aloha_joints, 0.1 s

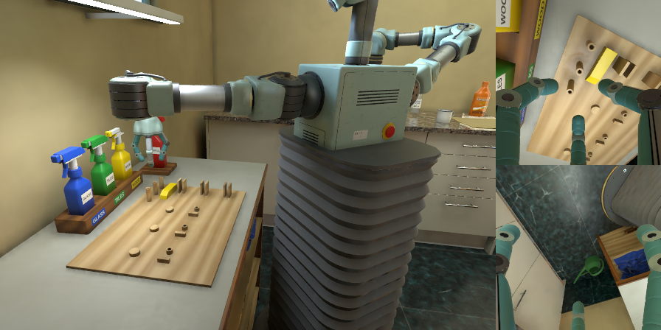R joints 0 116 15 126 -94 104 96, 306 -388 312, 0 0 -100, 0 100 0, 142, tips 0 -82 147, 71 41 147, -71 41 147. L joints 101 85 -102 104 -124 107 -86, 379 518 146, 0 0 -100, 33 -95 0, 56, tips 0 36 147, 31 -18 146, -31 -18 147. Torso joints 394. Base. Camera -602 640 494, 83 -42 -36, -44 -90 2
[1.756, 1.479, -1.786, 1.811, -2.158, 1.859, -1.500, 0.39, 0.000, 0.036, 0.147, 0.031, -0.018, 0.146, -0.031, -0.018, 0.147, -0.005, 2.017, 0.268, 2.203, -1.632, 1.815, 1.680, 1.00, 0.000, -0.082, 0.147, 0.071, 0.041, 0.147, -0.071, 0.041, 0.147, 0.394, 0.000, 0.000, 0.000]

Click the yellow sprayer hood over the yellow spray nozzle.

[1.837, 1.462, -1.958, 1.861, -2.116, 1.734, -1.810, 0.39, 0.000, 0.036, 0.147, 0.032, -0.018, 0.147, -0.032, -0.018, 0.147, -0.002, 2.021, 0.265, 2.201, -1.627, 1.814, 1.678, 1.00, 0.000, -0.082, 0.147, 0.071, 0.041, 0.147, -0.071, 0.041, 0.147, 0.392, 0.000, 0.000, 0.000]
